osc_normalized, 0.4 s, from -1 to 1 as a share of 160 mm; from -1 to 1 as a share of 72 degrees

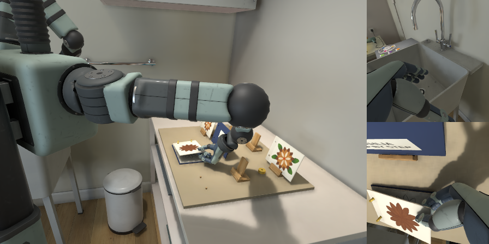R 434 -280 51, 8 98 -20, -1 -20 -98, 1, tips 13 32 105, 19 46 105, 5 45 106, -8 35 48. L 349 396 265, 53 35 -77, 55 -83 0, 81, tips 13 10 103, 18 -89 104, 3 -89 105, -11 -90 102. Base. Camera -233 -599 472, 79 48 -38, 53 -85 4

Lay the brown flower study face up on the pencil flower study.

[0.004, 0.007, -0.014, -0.087, 0.022, 0.003, 0.72, -0.002, -0.039, 0.002, 0.001, 0.035, 0.001, 0.000, 0.039, 0.001, 0.000, -0.003, 0.010, 0.000, 0.000, 0.000, 0.000, 0.000, 0.000, -1.00, 0.000, 0.000, 0.000, 0.000, 0.000, 0.000, 0.000, 0.000, 0.000, 0.000, 0.000, 0.000, 0.000, 0.000, 0.000]
